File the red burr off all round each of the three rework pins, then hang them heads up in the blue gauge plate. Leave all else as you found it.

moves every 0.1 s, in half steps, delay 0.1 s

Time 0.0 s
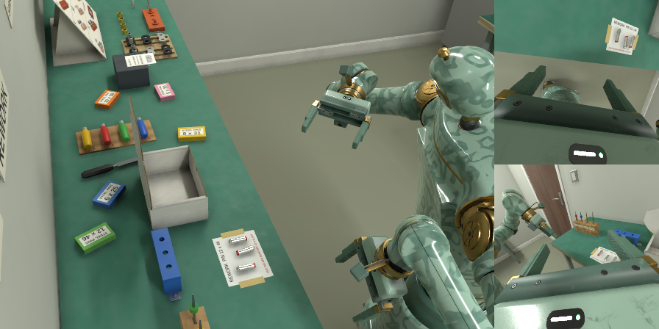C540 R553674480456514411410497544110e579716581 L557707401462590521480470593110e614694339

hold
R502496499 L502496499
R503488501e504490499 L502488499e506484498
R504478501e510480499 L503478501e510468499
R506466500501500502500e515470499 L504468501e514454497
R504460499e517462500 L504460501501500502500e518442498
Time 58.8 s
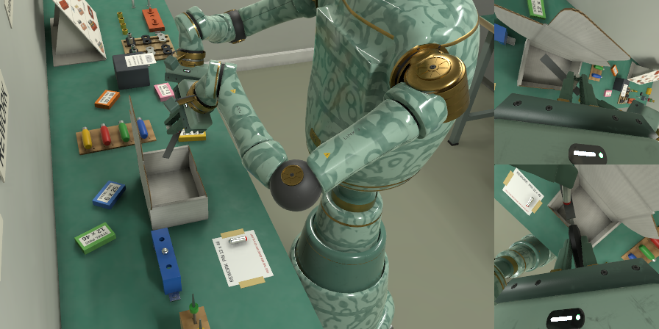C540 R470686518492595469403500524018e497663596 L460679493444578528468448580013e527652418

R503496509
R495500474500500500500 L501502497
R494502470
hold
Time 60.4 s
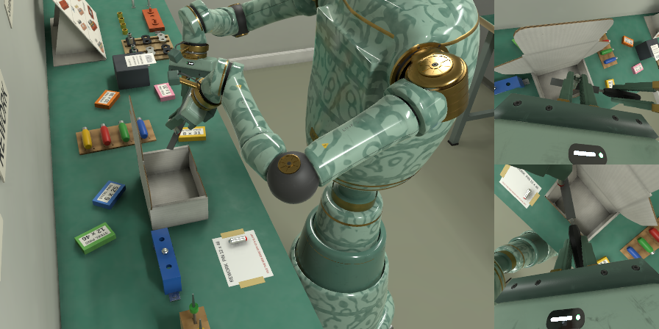C540 R471685523492595470403500524018e499662600 L460678497438573528528487595013e525648417

R491504455e489518455 L504500511464546517500
R500498489e500510489 L507500514463546515500
R507492527e512498528 L509500514467542514500
R513488549e519490548 L505500509478526510500
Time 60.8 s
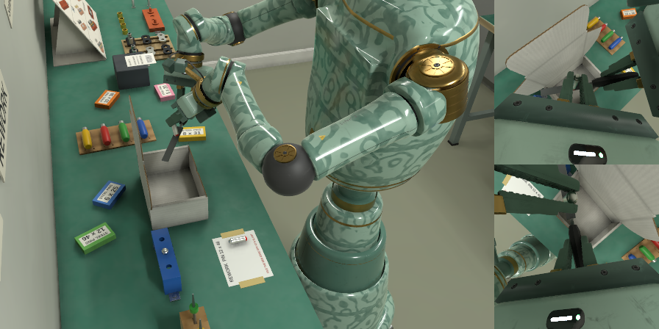C540 R469687515492595470403500524018e496664593 L461678499438573529557516581013e523643418

R512490547e518490545
R503496509
R495502474 L501500497501500502500
R496502470 L503494497505498513500
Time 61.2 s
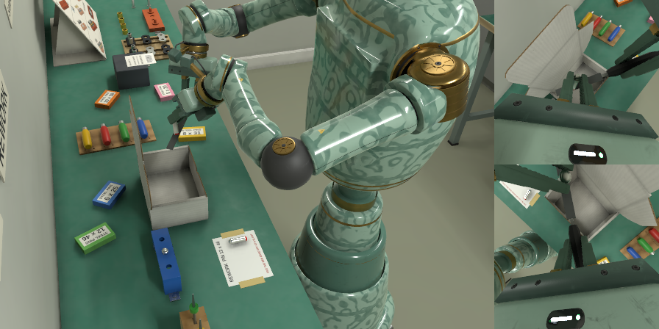C540 R471685523492595470403500524018e499662600 L461678501438573529565527571013e523641418

L505488496507496527500
R502498499 L508486497509494544500
L510488499510492558500
L512492498512492566500
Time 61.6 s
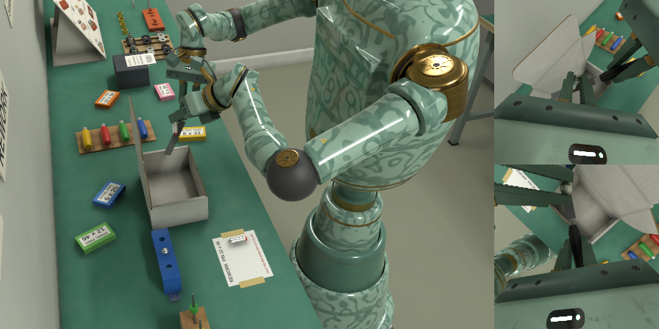C540 R470685519492595469403500524018e498663597 L462677500426560529558535574013e526647415

L515494499513490568500
L513500502511490562500
R499500498 L515506505510492552500
R495504480 L510510505505496532500
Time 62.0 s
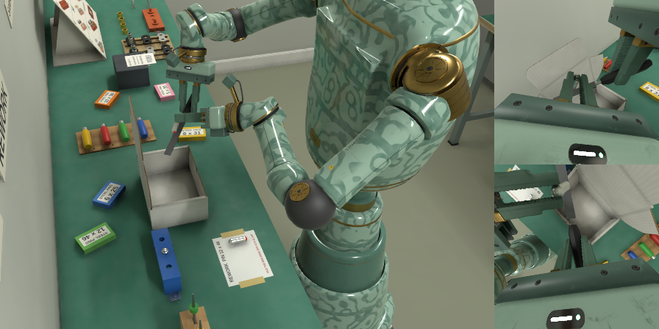C540 R470686519492595469403500524018e498663597 L464677499405519527533550580013e535664416

R493506468 L505512502
R499500492 L500508500
R507492527
R513490550
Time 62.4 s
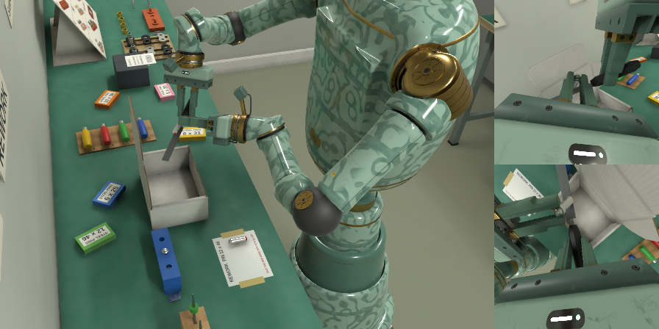C540 R469686515492595470403500524018e496664594 L466679500403505525524552582013e539669417

R512490547
R503498509
R493504473
R494504470
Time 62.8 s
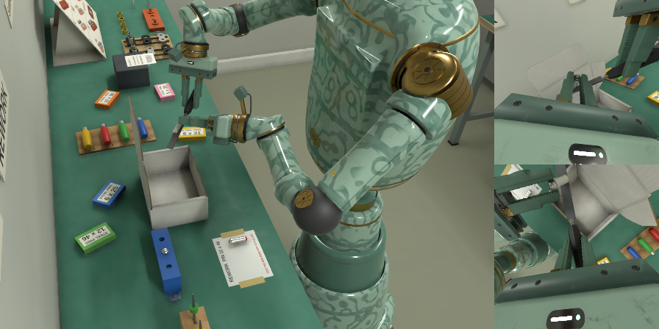C540 R471685523492595469403500524018e499662601 L466679500403505525524552582013e539669418

R498500488
hold
hold
hold
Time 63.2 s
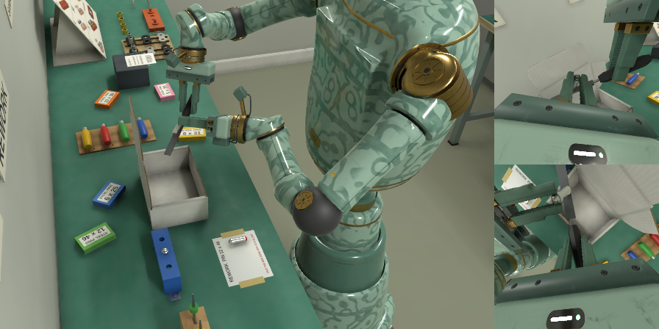C540 R470686519492595469403500524018e498662597 L466679500403505525524552582013e539669417

hold
R497502480e496510476 L501502502
R493504467 L501504504
R499500490
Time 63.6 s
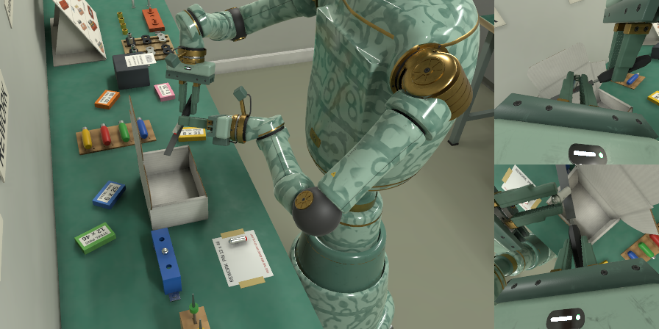C540 R469686518492595469403500524018e497663596 L466679500403505525524552582013e539669418

R506492523
R508492529 L503500501
R505494513
hold
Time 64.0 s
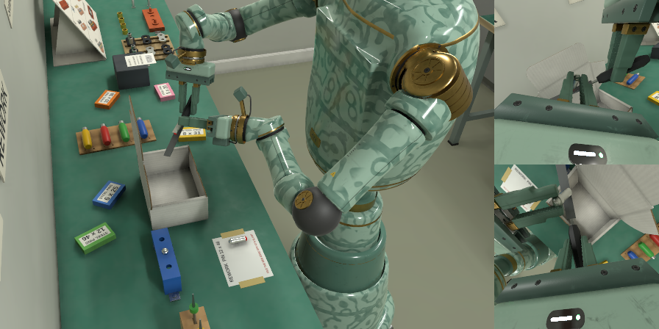C540 R470686519492595470403500524018e498663597 L466679501403505525524553582013e539669418

hold
R505494520 L498498494523498494500
R508490535 L497496491545498489500
R504494511 L496496489556498485500
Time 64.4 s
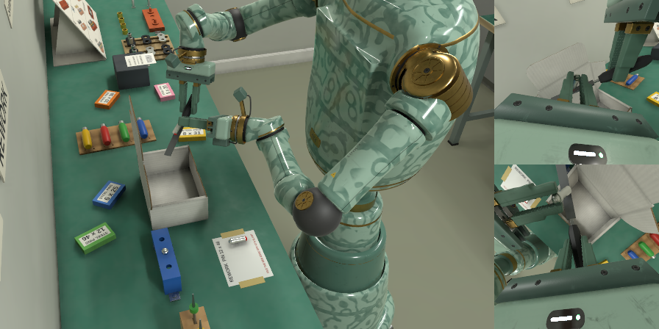C540 R470686520492595470403500524018e498663598 L465679500403505525524547585013e539670418

R495502472 L495496487556496485500
R490506448 L495498487556496485500
R490504453 L495500487556498485500
R499498490 L499500490557498487500
